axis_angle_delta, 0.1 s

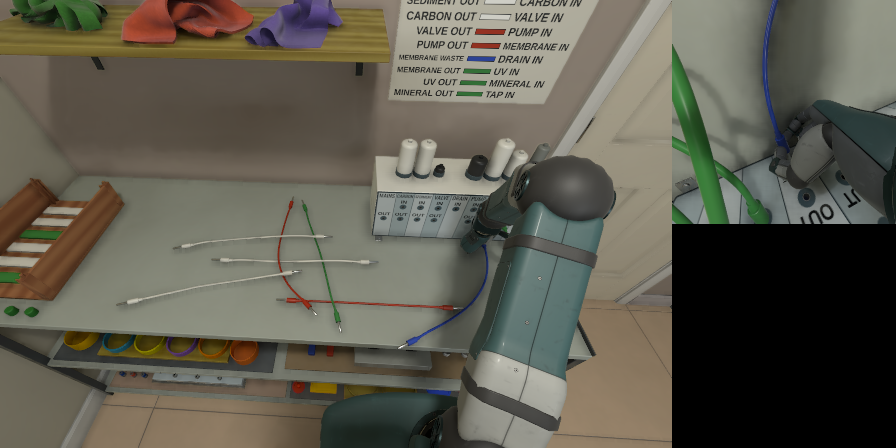R 620 -258 827, 51 -65 -57, -8 62 -78, 2, tips 19 34 106, 20 57 107, 6 45 62. Base. Head 2 48. Camera 19 176 1559, 67 2 -74, 4 -100 0

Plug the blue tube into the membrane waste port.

position: 0.5 0.1 0.1; rotation: 0.50 0.62 -0.60 5.8; gripper: 0.0; thumb: 0.1 0.9 -0.4; index: 0.1 -0.9 -0.5; middle: 0.0 0.0 0.0
base: 0.0 0.0 0.0
